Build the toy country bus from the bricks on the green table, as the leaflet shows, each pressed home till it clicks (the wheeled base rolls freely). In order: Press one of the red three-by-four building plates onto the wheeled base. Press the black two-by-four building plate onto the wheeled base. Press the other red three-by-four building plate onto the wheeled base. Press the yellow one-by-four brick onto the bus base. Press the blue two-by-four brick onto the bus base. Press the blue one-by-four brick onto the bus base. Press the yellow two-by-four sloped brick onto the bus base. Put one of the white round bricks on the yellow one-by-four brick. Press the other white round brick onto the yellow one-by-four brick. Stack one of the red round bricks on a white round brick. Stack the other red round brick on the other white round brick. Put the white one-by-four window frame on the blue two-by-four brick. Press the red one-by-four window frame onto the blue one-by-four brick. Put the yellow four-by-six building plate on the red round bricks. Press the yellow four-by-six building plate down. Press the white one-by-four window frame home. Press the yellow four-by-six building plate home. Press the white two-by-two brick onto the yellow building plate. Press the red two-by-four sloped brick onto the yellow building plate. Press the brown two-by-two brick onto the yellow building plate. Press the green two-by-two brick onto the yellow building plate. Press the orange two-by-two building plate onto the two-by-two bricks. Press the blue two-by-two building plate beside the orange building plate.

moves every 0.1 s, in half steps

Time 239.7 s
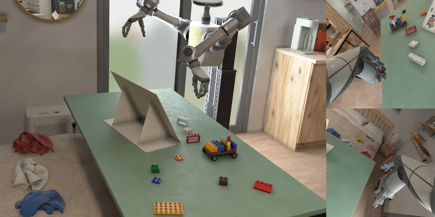C520 R465594823500600500405500468104t509490633i525612635m506613635r489613631e478562912 L560654727500600500435500576006t516463635i526441635m506440635r489453560e612557768

Lt499483495 B497565505
Lt499483495 B497564505
Lt499483495 B497563504
Lt499483494 B497561504
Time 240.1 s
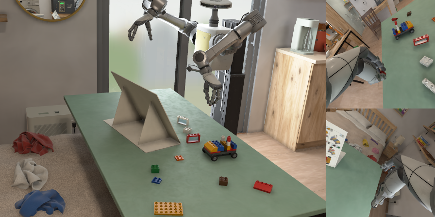C520 R476593796500600500406500467104t509490633i525612635m506613635r489613631e487562886 L572654701500600500434500575006t516463635i526441635m506440635r489453560e623556743

Lt499483494 B497562506
L476510502t499483494 B498559505
L466506503t499483494 B499555503
L472506504500502498500t499483495m500510495 B499549502
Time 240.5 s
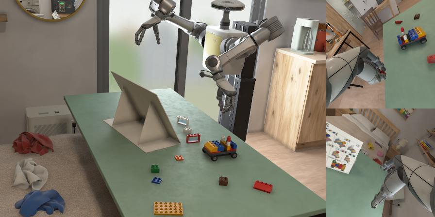C520 R487594769500600501406500466104t509490633i525612635m506613635r489613631e495564862 L585654676500600501432499573006t516463635i526441635m506440635r489453560e635560718

L480506505t499483495e487452526 B498544502
L484506502t499483494i497509496 B498540503
L486506500498502500500t499483494 B498535503
Lt499483494 B499530502
